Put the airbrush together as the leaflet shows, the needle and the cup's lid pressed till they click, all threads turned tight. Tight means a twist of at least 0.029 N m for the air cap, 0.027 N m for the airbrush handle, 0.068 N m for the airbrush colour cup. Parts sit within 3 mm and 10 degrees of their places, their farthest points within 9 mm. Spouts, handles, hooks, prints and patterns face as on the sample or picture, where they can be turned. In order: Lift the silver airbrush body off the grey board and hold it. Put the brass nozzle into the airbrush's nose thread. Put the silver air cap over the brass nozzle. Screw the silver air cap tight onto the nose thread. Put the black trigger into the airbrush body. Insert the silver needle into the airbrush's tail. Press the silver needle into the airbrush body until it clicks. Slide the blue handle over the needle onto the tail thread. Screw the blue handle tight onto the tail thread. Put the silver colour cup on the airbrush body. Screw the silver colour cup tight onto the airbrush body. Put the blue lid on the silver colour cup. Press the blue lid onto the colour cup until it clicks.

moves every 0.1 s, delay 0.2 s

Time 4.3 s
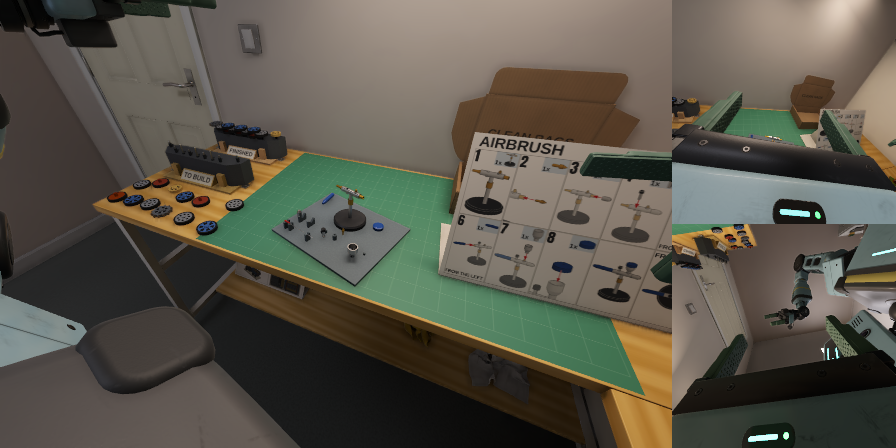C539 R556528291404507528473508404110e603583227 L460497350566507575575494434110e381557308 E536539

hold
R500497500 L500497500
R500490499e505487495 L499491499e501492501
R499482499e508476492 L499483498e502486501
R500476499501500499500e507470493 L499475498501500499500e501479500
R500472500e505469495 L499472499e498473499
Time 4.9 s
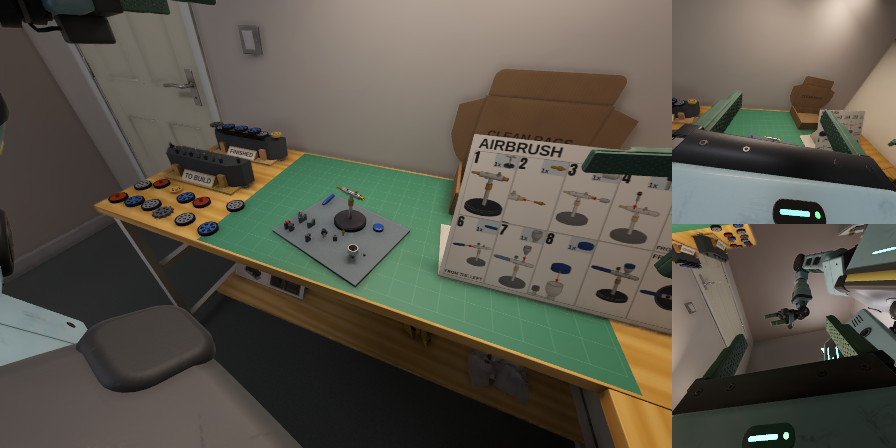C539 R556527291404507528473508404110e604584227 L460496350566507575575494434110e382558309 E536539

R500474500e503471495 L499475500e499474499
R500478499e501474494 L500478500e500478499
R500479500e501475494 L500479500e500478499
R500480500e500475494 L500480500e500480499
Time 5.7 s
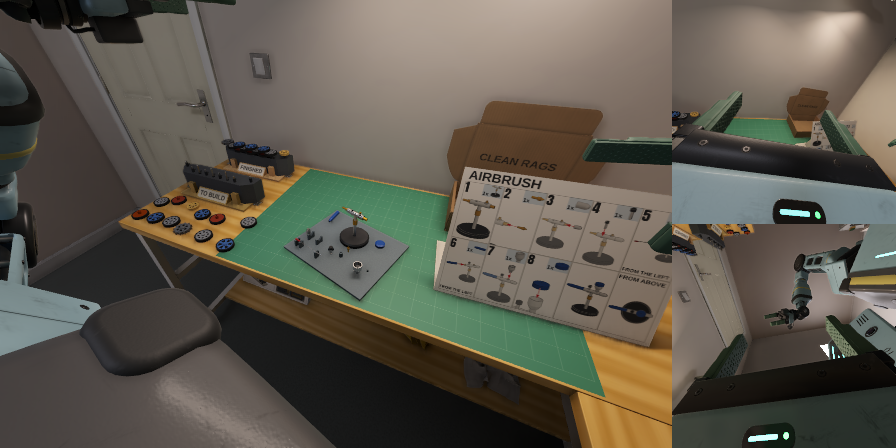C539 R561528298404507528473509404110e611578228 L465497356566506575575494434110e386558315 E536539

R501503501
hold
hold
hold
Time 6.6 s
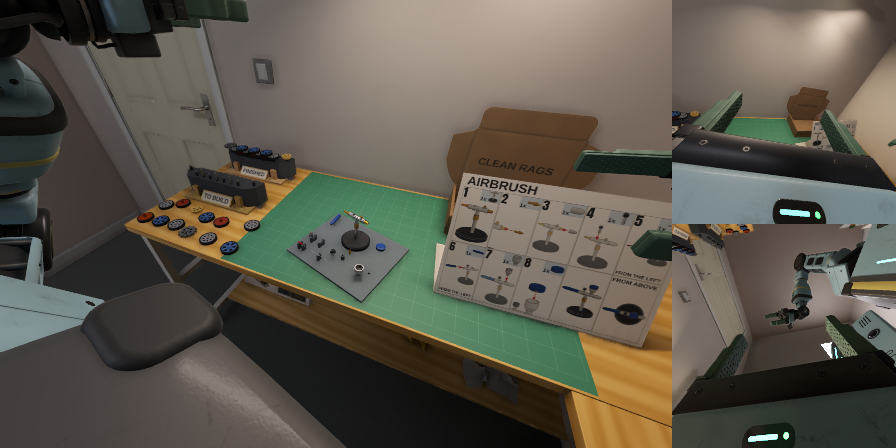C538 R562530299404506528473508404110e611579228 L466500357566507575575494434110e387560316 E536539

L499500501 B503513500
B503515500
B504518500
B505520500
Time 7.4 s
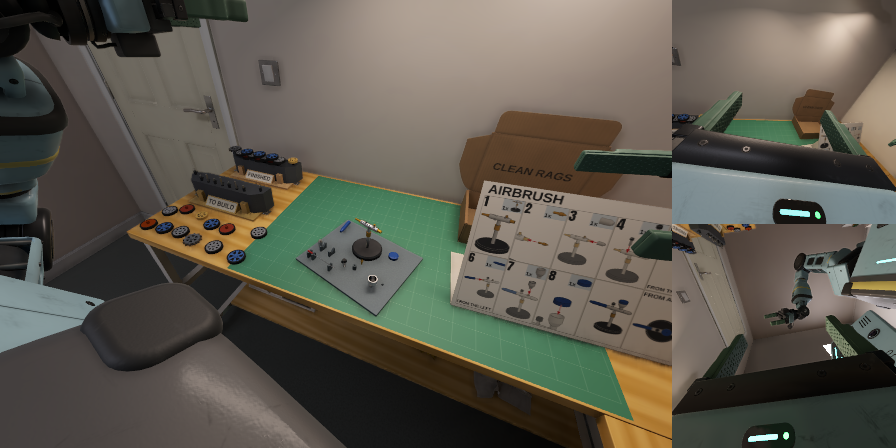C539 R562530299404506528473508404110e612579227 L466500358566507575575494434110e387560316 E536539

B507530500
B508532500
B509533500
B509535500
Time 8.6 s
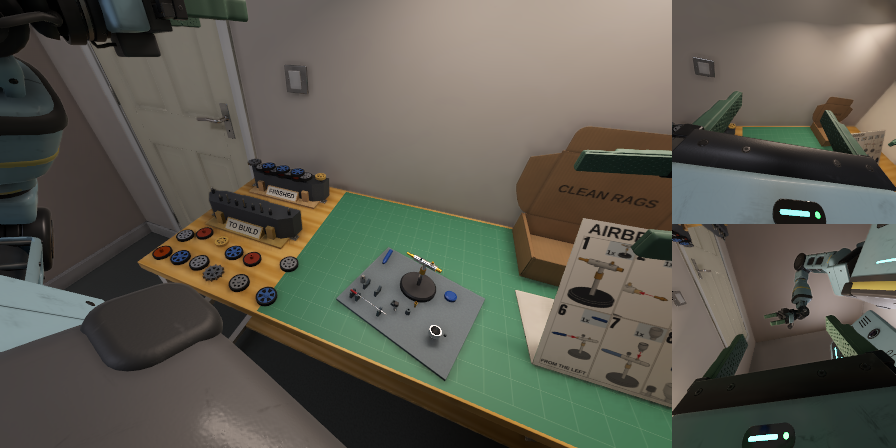C539 R562530299404506528473508404110e612579227 L466500358566507575575494434110e387560316 E536539

B509539501
B509539500
B509538500
B509537500
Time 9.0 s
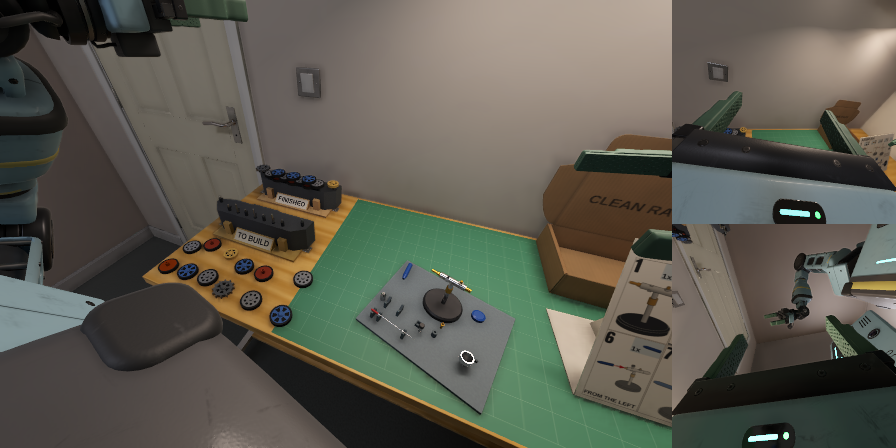C539 R562530299404507528473508404110e610579228 L466500358566507575575494434110e386560317 E536539

B509535500
B509535500
B508533501
B508531501
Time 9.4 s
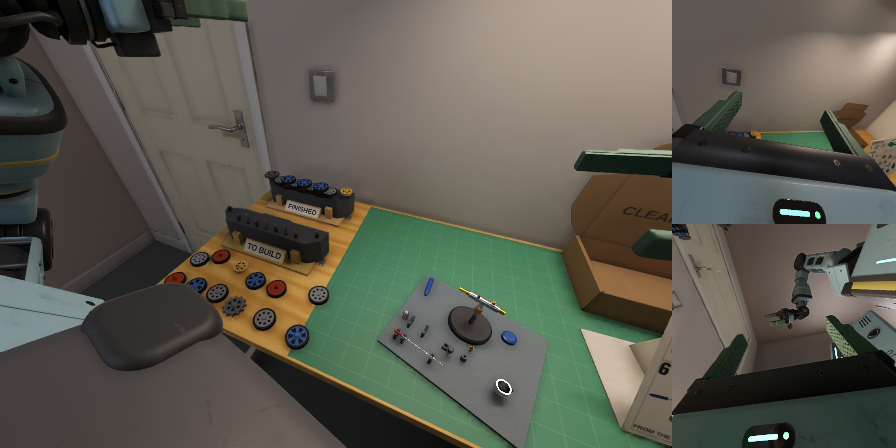C539 R562530299404507528473508404110e610579229 L466500358566507575575494434110e386560317 E536539

B507530500
B507528500
B506526500
B506524500
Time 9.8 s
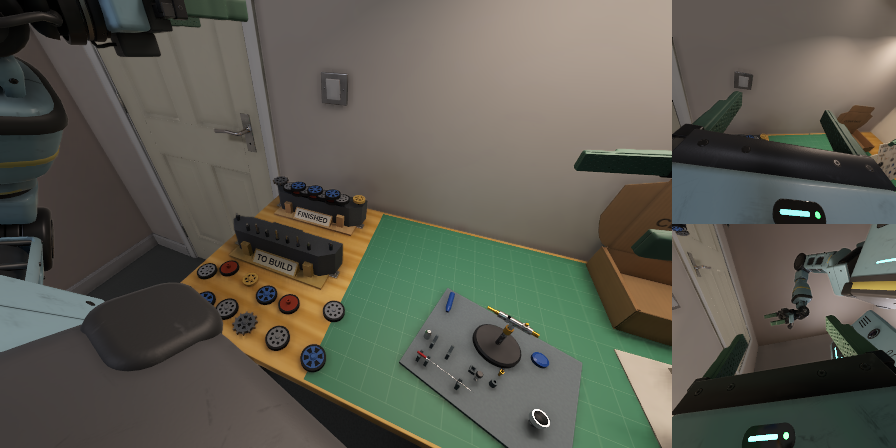C539 R562530299404507528473508404110e611579228 L466500358566507575575494434110e386560317 E536539

B505521500
B505519500
B504517500
B503514500
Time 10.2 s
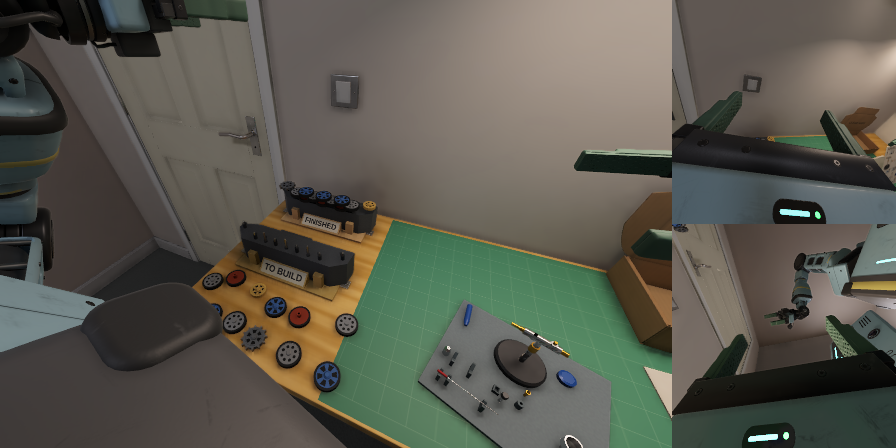C539 R562530299404507528473508404110e612579227 L466500358566507575575494434110e388560315 E536539

B503511500
B503509500
B502507501
hold
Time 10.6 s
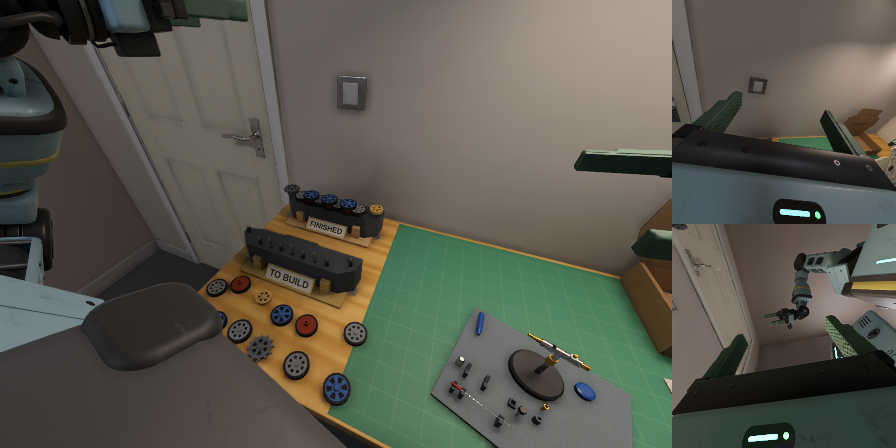C539 R562530299404507528473508404110e612579227 L466500358566507575575494434110e388560316 E536539

B500501500
hold
hold
hold
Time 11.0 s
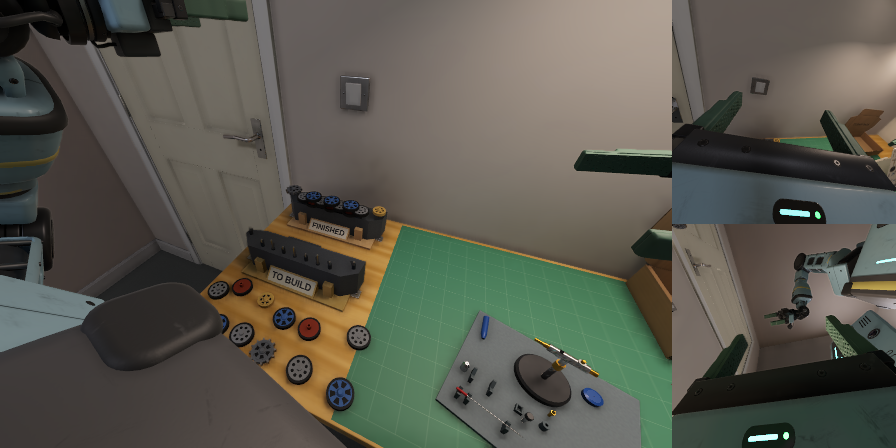C539 R562530299404507528473508404110e612579227 L466500358566507575575494434110e387560316 E536539

hold
hold
hold
E496501
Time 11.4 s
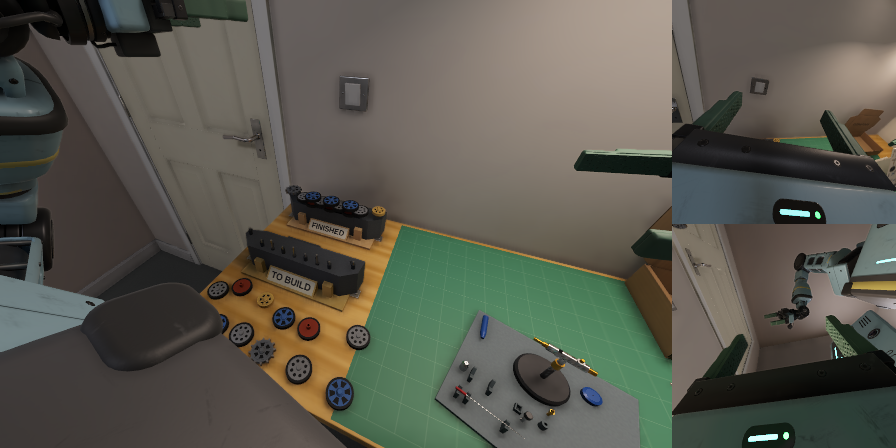C539 R562530299404507528473508404110e612579227 L466500358566507575575494434110e387560316 E536539

E477505
E447513
E413521
E386528
E374531
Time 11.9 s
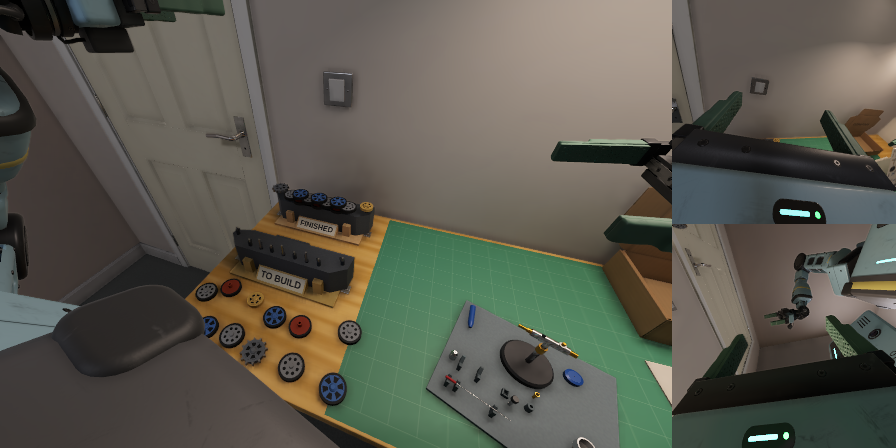C540 R552530306401507515485508401110e611579242 L449499352556507583583494445110e377560300 E528541

E378529
E399524
E433516
hold
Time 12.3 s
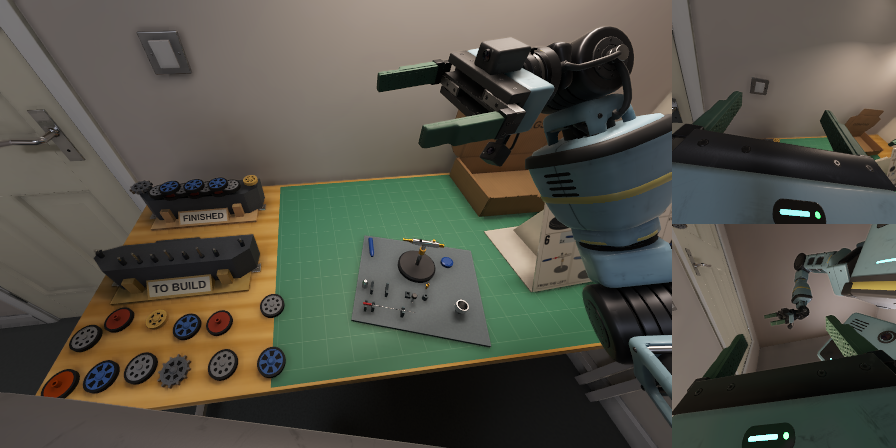C547 R513527322405507470531508405110e594576290 L400497316513507599599494488110e359557238 E502547

hold
hold
hold
hold
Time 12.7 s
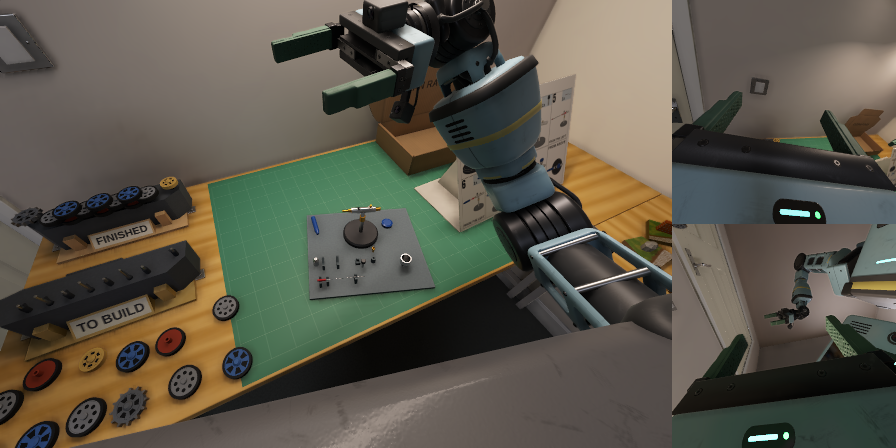C550 R492526322414507449552508415110e578575310 L383496291490507599599494511110e361556205 E489550

hold
R502508503501500495460
R504518507502500488460
R508531513504500478460
R511544518506500470460
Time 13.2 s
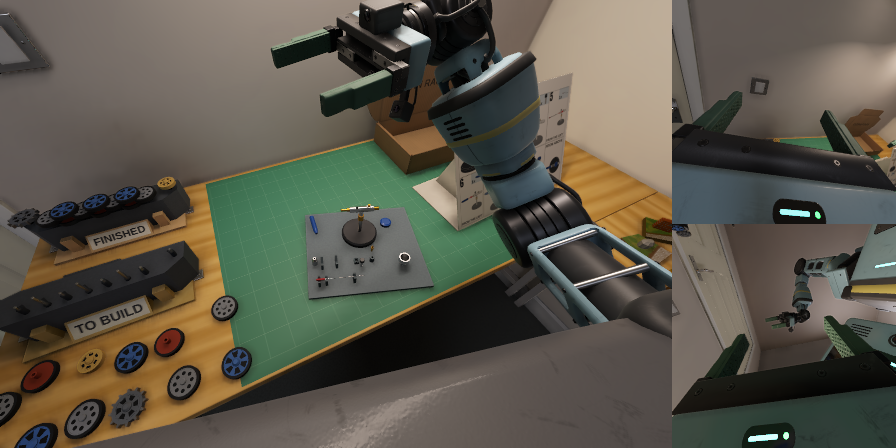C550 R492530323415514449553505415091e580573310 L383496291490507599599494511110e361556205 E489550

R514550521507502467463
R516552521508504465500
R517551522509505464500
R517551522510506464500e501472505
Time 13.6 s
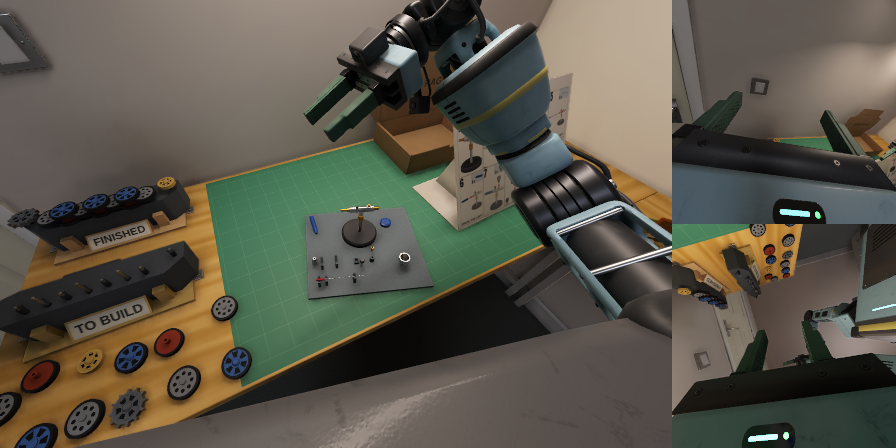C550 R498551332432557454549489413040e583562313 L383496291490507599599494511110e361556205 E489550

R517551522511507465500e499475504
R519551523513508466500
R519550522514509467500
R518547521515510468500
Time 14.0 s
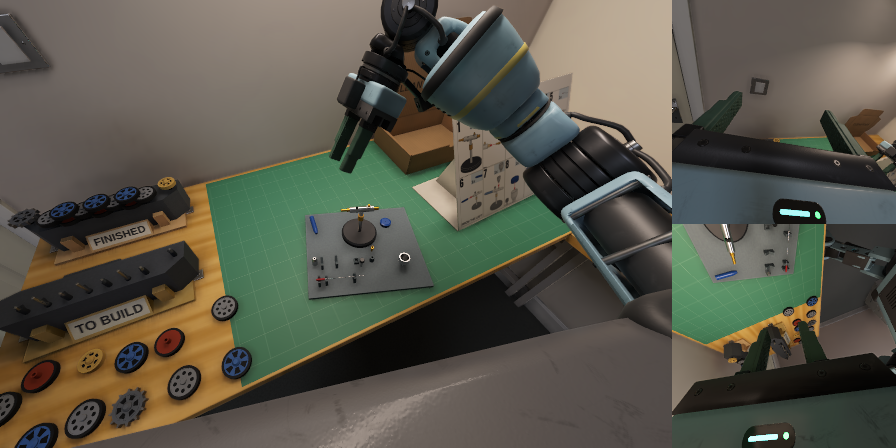C550 R506574342469591472531482407040e581553315 L383496291490507599599494511110e361556205 E489550

R516544518516509470500e487487503
R515538514515508474500e488481503
R511527510511506482500e490486502
R506516505506503490500e493492501
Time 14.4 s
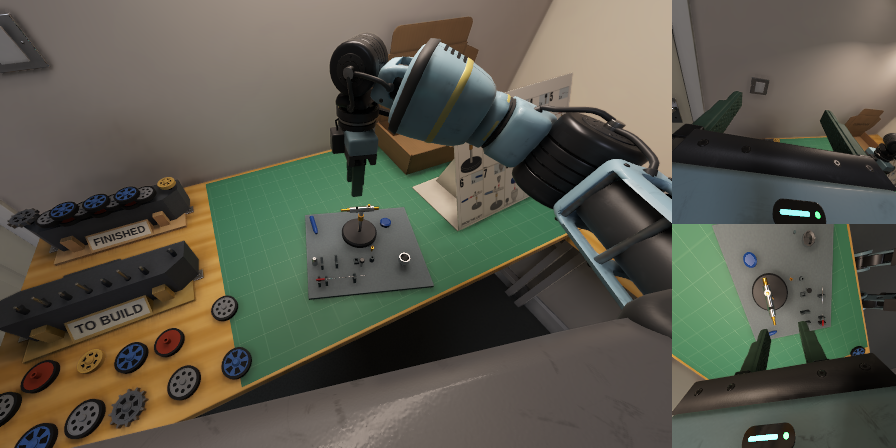C550 R513594350511599496512495401040e576547317 L383496291490507599599494511110e361556205 E489550

R503507502503501496500
R501501500
R500500499500500500500
hold
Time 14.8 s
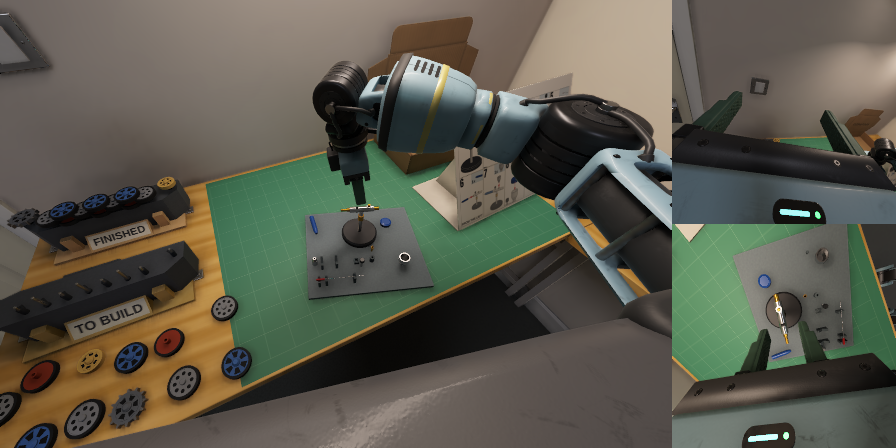C550 R515598351520598502509500400040e574545317 L383496291490507599599494511110e361556205 E489550

hold
hold
R500504501500500500494
R501509502
R502514503
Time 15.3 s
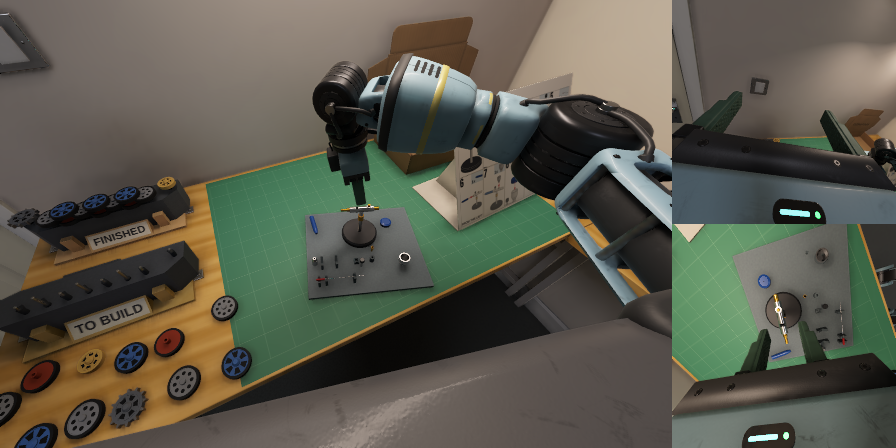C550 R515598351520598502509500400040e574545317 L383496291490507599599494511110e361556205 E489550

R503518503
R504520502
R504519501
R503517501
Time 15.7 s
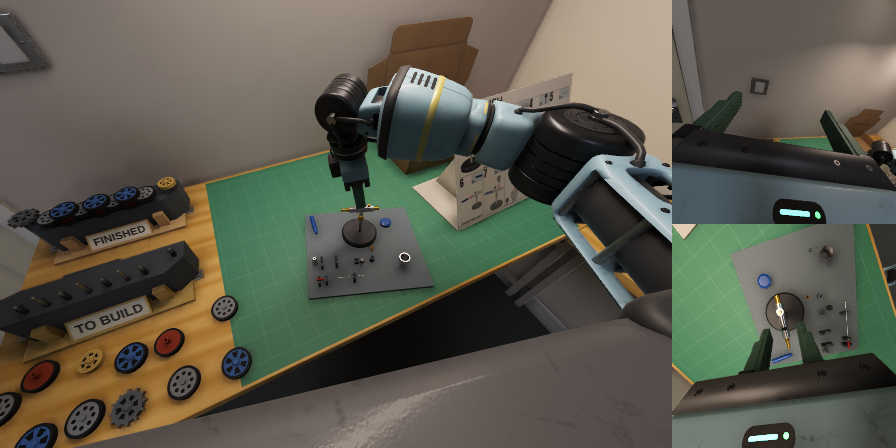C550 R516603352520598502509500400034e574548317 L383496291490507599599494511110e361556205 E489550

R503514500
R502510500
R502506500
R501503500
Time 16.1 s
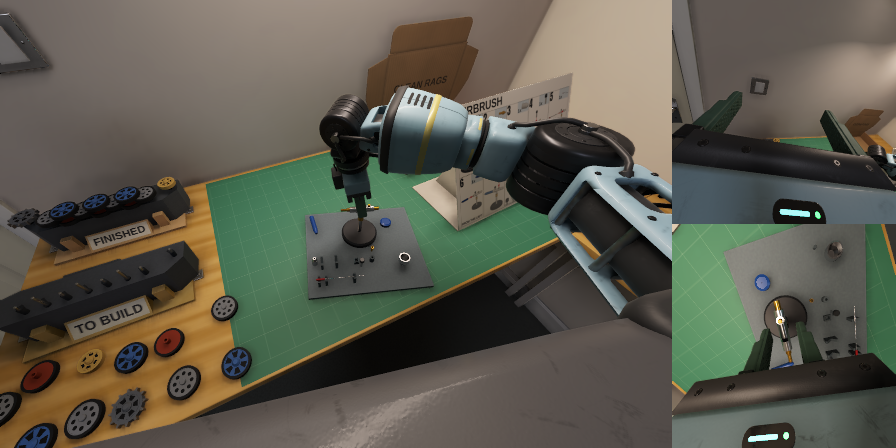C550 R517611353520598502509500400034e575552316 L383496291490507599599494511110e361556205 E489550

hold
R500501500500500500466
hold
hold
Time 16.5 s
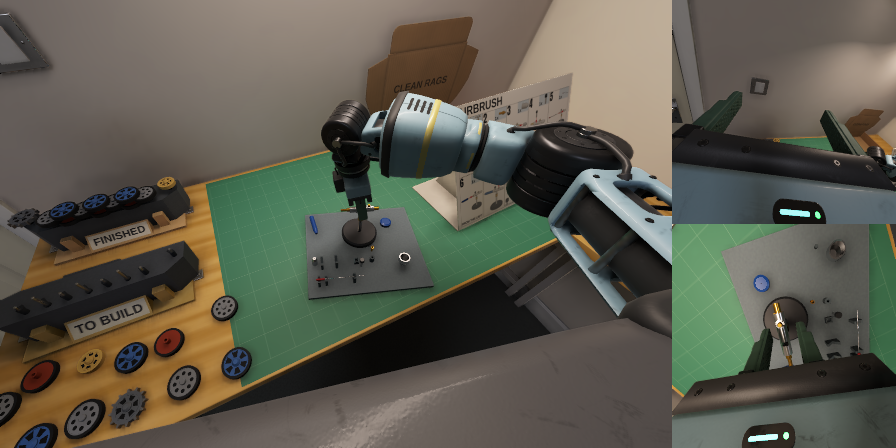C550 R517613353520598502509500400031e575553316 L383496291490507599599494511110e361556205 E489550

hold
hold
hold
hold
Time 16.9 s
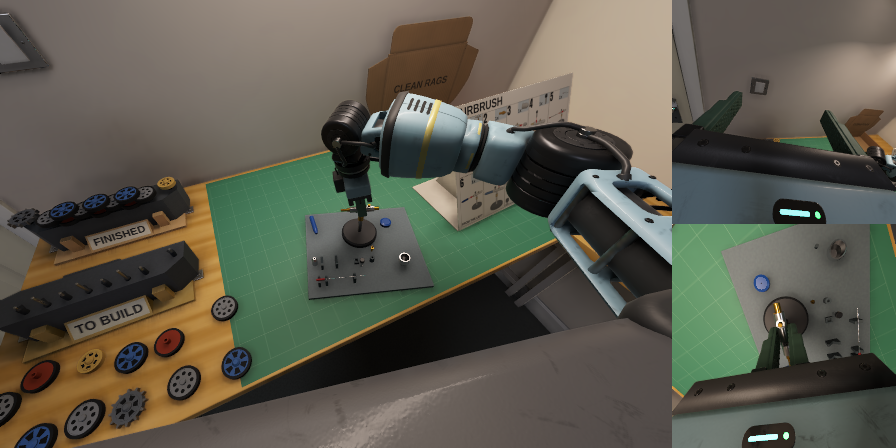C550 R518613353520598502509500400013e575553316 L383496291490507599599494511110e361556205 E489550

hold
R500496500 L505506502500502500460
R500491500 L512514506499504501460
R500483500 L520524511498507501460
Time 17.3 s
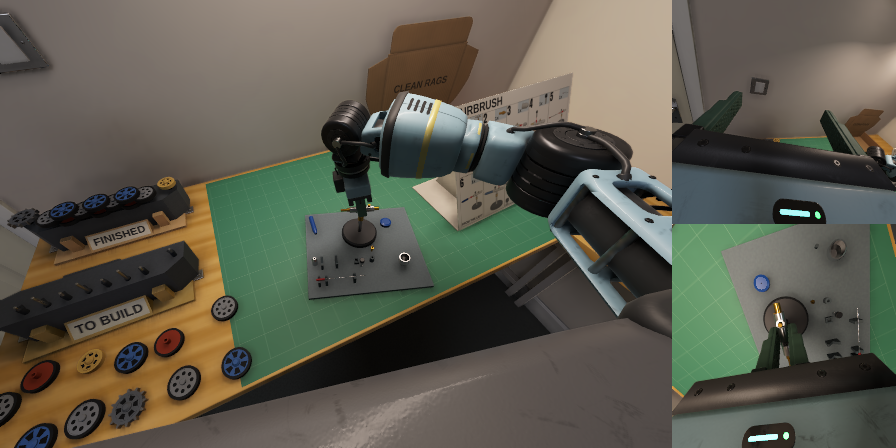C550 R517613353520598502509500400013e575553316 L383496291490507599599494510110e361557205 E489550

R498477500500498500500 L527532514498510501460
R495474499499492501500 L531538516498512501464
R490475497499485502500 L533540517498512501500
R485480495498477503500 L534540517498512502500
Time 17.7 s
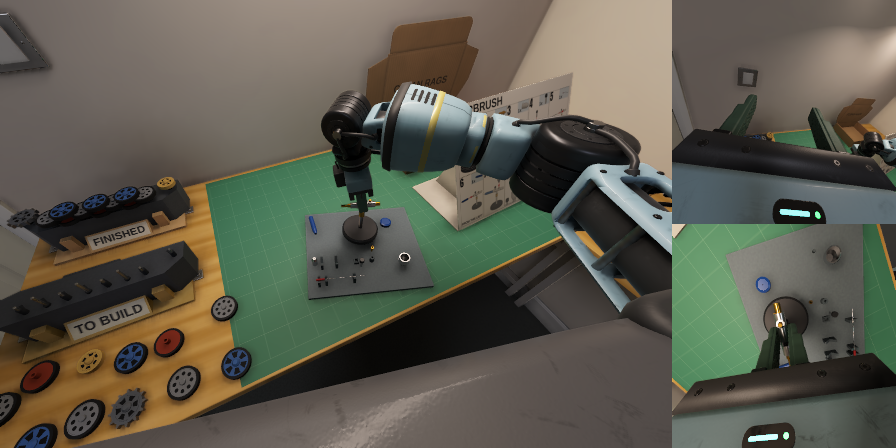C550 R517606353520598502512499401013e576549316 L393508296502510600600496498058e363567208 E489550

R480484493497469504500 L534540516498513502500
R477487492498466504500 L533540516498513501500
R476488492499465503500 L534540517498513501500
R476489492499465502500 L534540517498513502500
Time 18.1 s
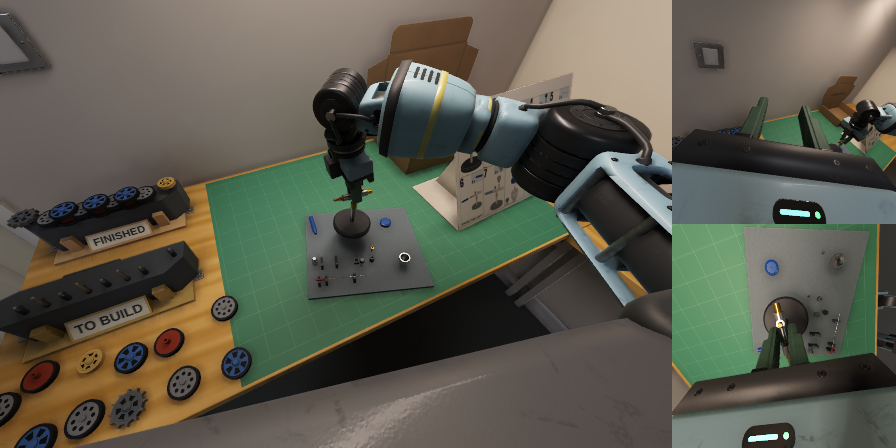C550 R510599350514599505549497413013e574546317 L408525303521513597598498480044e368579211 E489550

R477489492499466502500 L533539516498512502500
R476490491500465503500 L533539516498512501500
R476490491501465503500 L534539516498513501500
R476490491502465501500 L534539516499513501500
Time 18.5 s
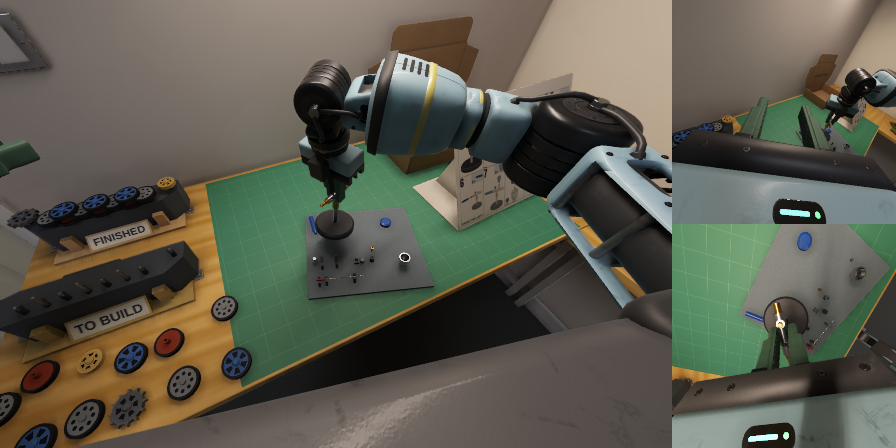C550 R500595347506599509586499450013e570544317 L424543311538516591592499462044e373587213 E489550

R475489491502465501500 L534539516499513501500
R476490492503465501500 L534538516499512501500
R477490492504465501500 L534538516499512501500
R478491492504467500500 L535538516499513501500
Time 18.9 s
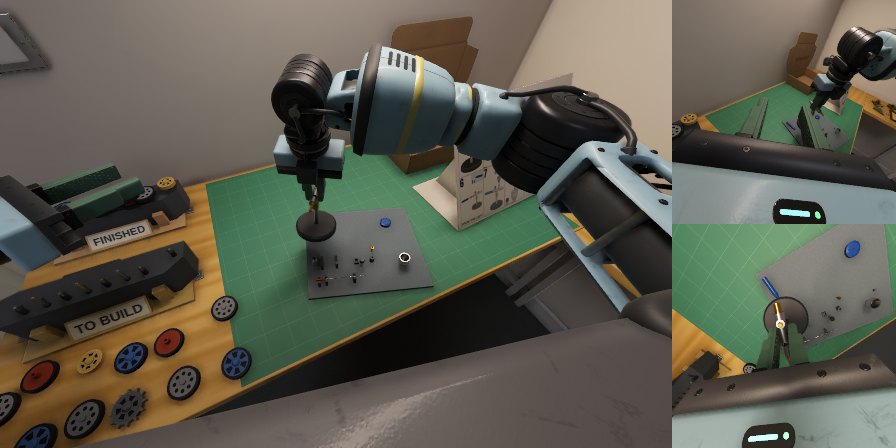C550 R489591343498599513600502501013e565542317 L439560318555518582583500444044e378594218 E489550

R479491492504470500500 L535538516499513501500
R484493494503477500500 L534537516499513501500
R491495497502486500500 L534535516499512501500
R496496498501493500500 L534532517499512501500
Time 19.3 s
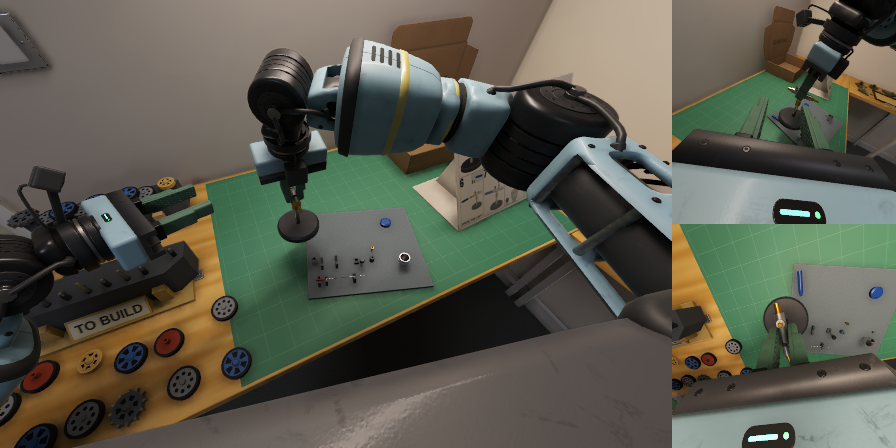C550 R479588339490598516588501547013e561541317 L455576326569520569571500429044e386600227 E489550

L531527516500511500500
L524520511500508500500
L514511506500504501500
L506504503
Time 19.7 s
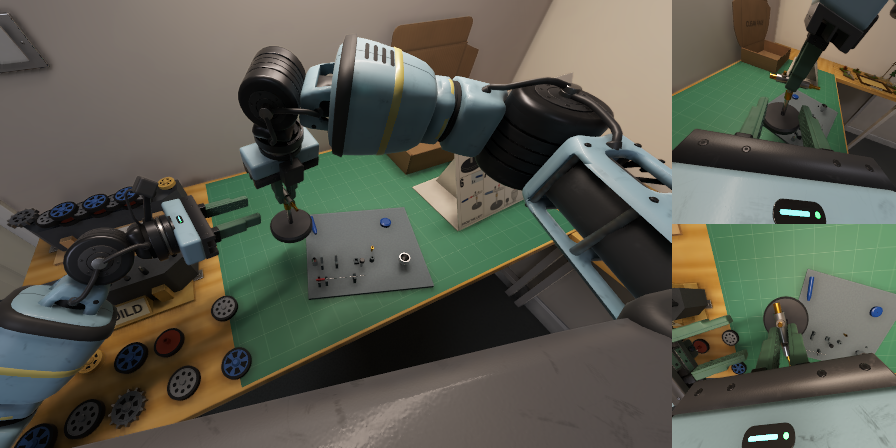C550 R478588339489598516583500556013e560541317 L469590333580520556557500418044e394604236 E489550

hold
L500500500
hold
hold
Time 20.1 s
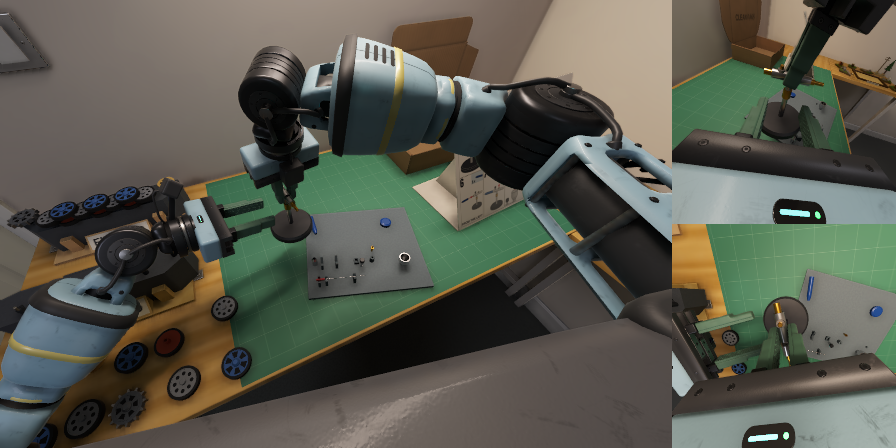C550 R478588339489598516583500555013e560541317 L471592334581521554555500417044e396605238 E489550

L502500501
L506500502500501499500
L510501504
L513501507499500500500
L515501508499500500500
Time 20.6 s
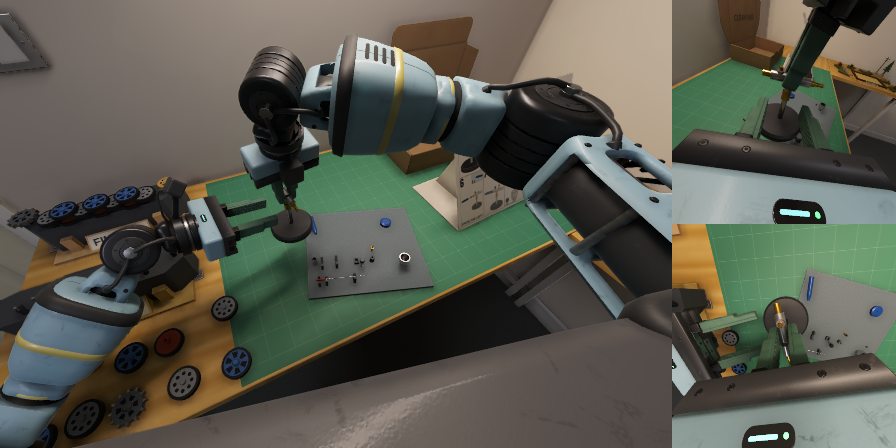C550 R478588339489598516583500555013e560541317 L473592335582520553555500416044e397605238 E489550

L515502507
L513503507
L510503506
L508502505
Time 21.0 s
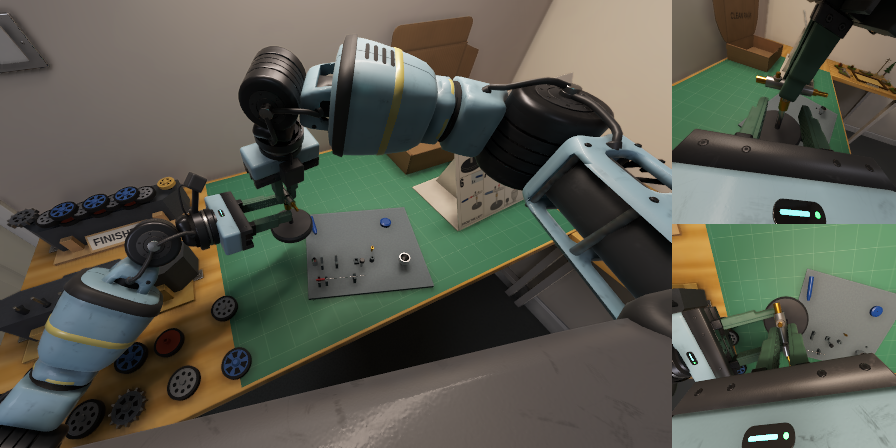C550 R478588339489598516583500555013e560541317 L480592338582521553555499416044e401606243 E489550

L505501503
L503500501
hold
L500500500
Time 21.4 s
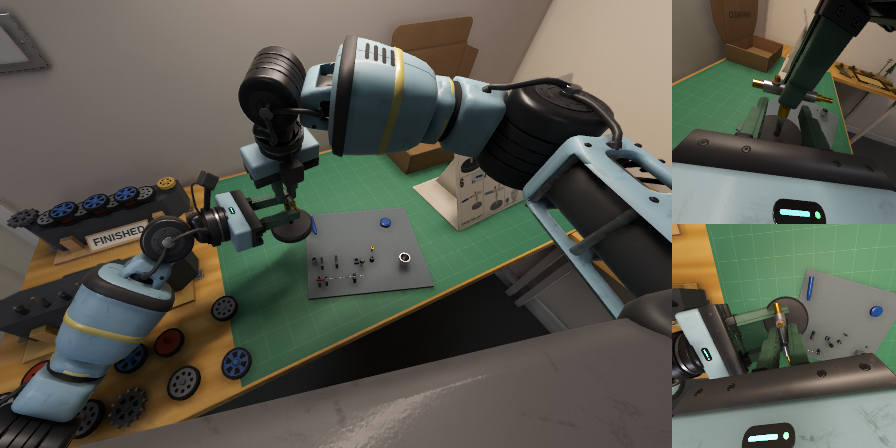C550 R478588339489598516583500555013e560541317 L483593340582521553555499416044e404606245 E489550

L500500500500500500460
R500498500 L500500500500500500460
L500499500500500500465
hold
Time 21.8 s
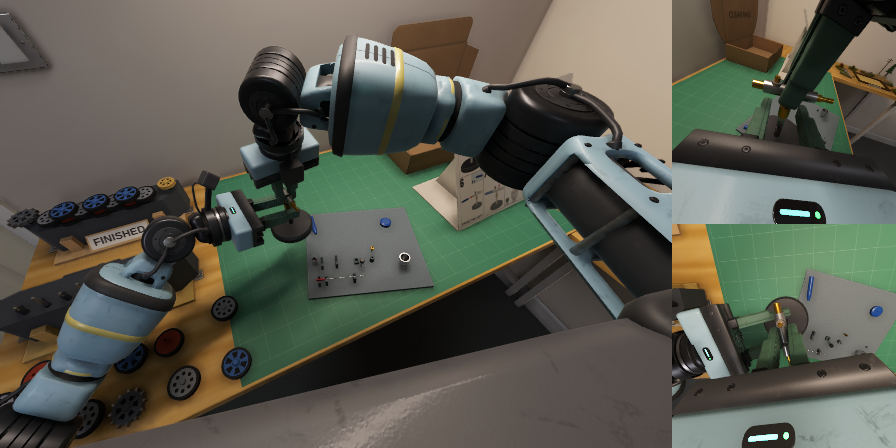C550 R478588339489598516583500555013e560541317 L483593340582521553555499416021e404606246 E489550

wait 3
L500500499
hold
hold
R500500500501500500521
hold
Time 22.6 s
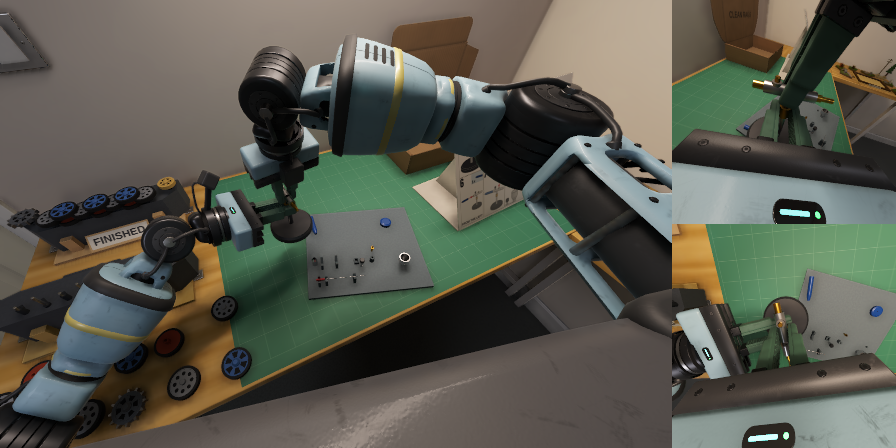C550 R478588339489598516583500555013e560541317 L483593340582521553555499416014e404606246 E489550

hold
hold
R501498499
R501494498
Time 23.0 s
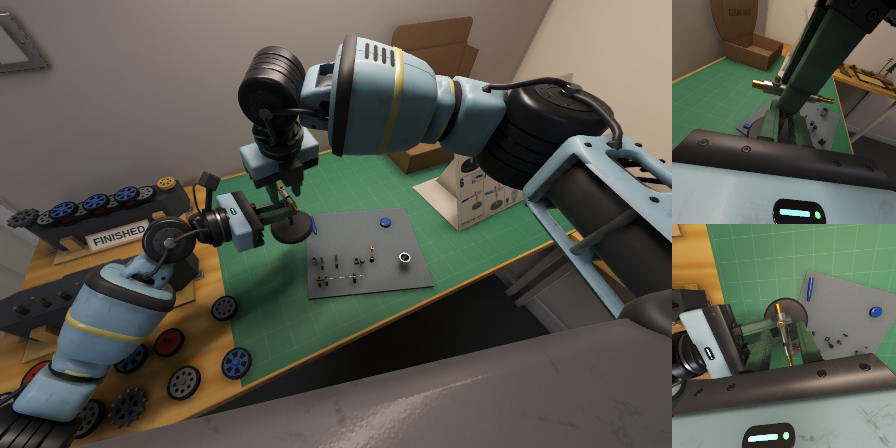C550 R478588339489598517583500555034e560541317 L483594340582521553555499416014e404606245 E489550

R504490497 L500497500
R508486496
R517489496501501501490 L500498500502500501500
R528498496501503501500 L499498500505500503500
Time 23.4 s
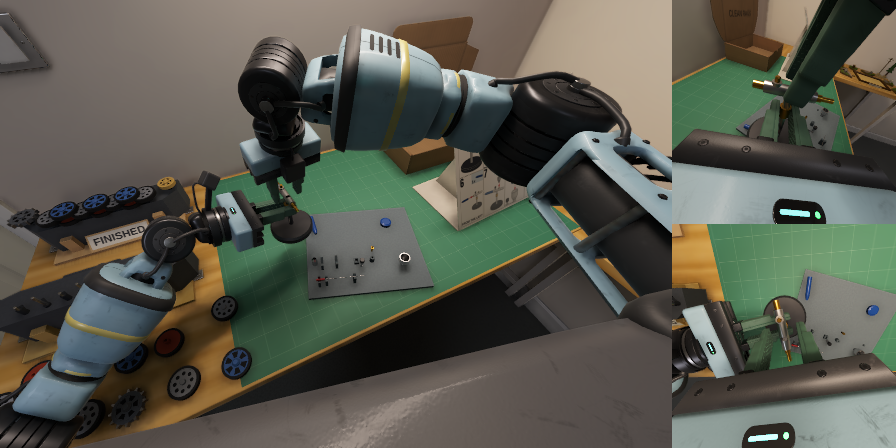C550 R479584338489598517583500555034e561539317 L483594340582521553555499416014e404606246 E489550

R537510496502504501500 L497498500511500506500
R541520496502503501500 L495498500516500510500
R542527497502503501500e544512494 L494498499520500513500
R541530498503504501500 L493498500522501515500
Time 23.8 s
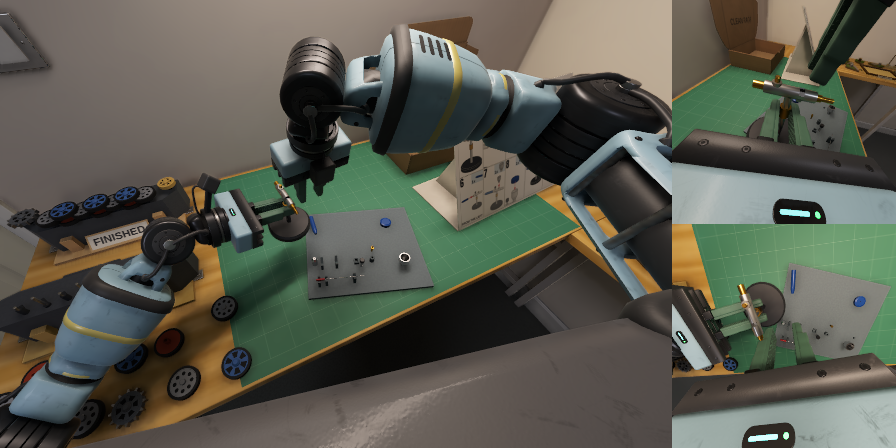C550 R494587337488597521586500551024e578541316 L481594341580521557554517418014e402606244 E489550

R539532497503504501500 L493498500523501515500
R537534497502504501500 L493497500523500514500
R535535498502504502500 L493497500523500514500
R533538499503504502500 L493497500524500515500
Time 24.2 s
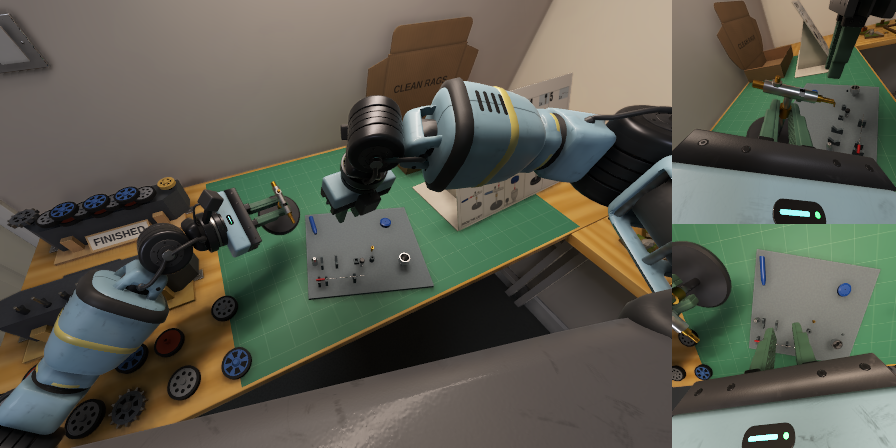C550 R510599336488596525588499547024e592546313 L479594341576518562547551428014e400605243 E489550

R527537500503504501500 L493497500523500515500
R521536500502503501500 L493497499523500515500
R513529501502502501500 L493497499524500515500
R506520502 L494496500524500515500
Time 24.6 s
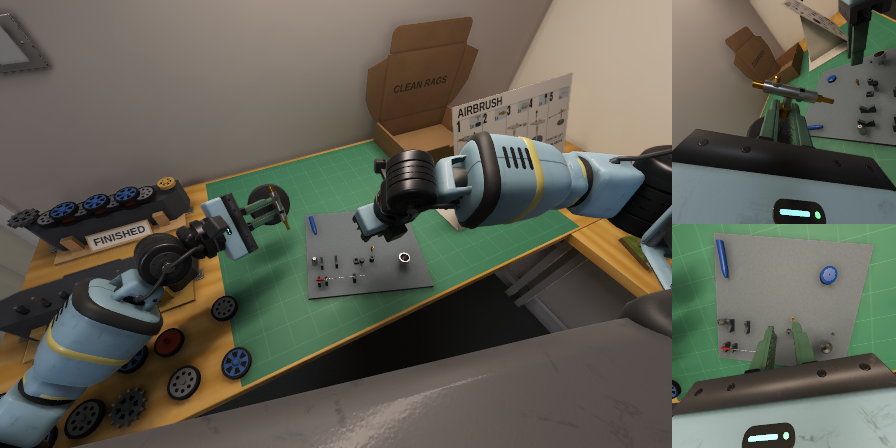C550 R523615336487595529591500542024e605554307 L476593341572512568532581451014e397605240 E489550

R502511502 L493496500523500515500
R501505501 L494496500522500515500
R500502500 L495498499518500512500
L496497499514500509500
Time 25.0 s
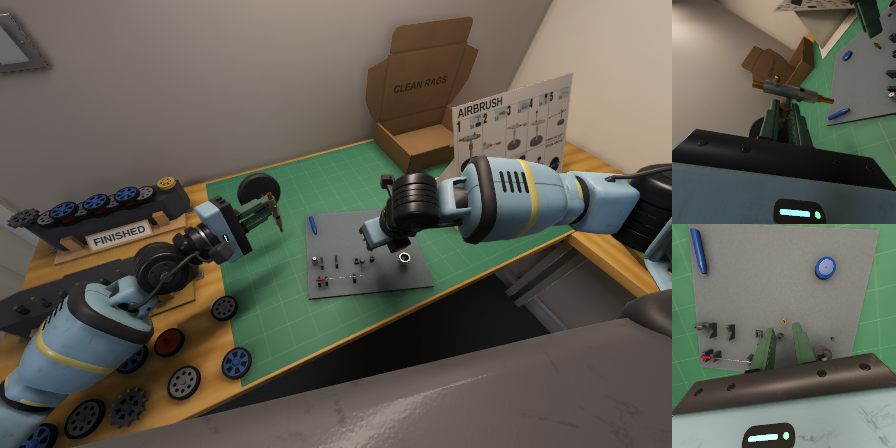C550 R525623337486594531591500540024e608559304 L473592341570504571512598482014e392601238 E489550

L498498500509500506500
R500500500
hold
L500498499
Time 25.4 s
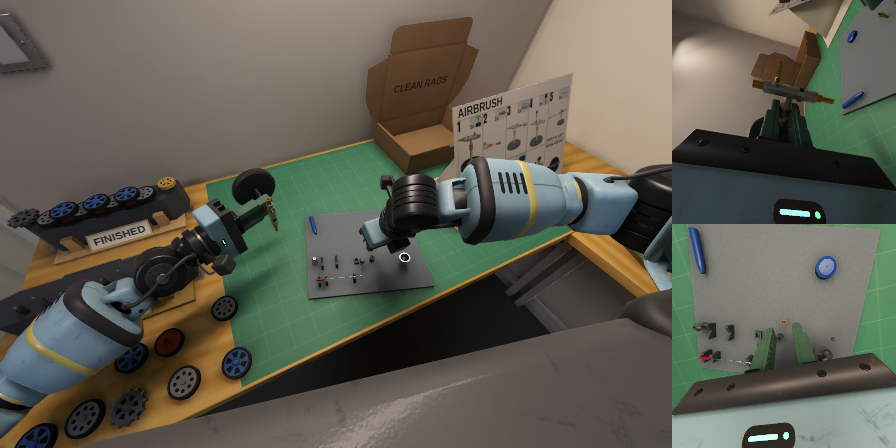C550 R525624337486594531591500540024e608559304 L471592341570500571501600499014e387595240 E489550

hold
hold
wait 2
L501497499
L502496499
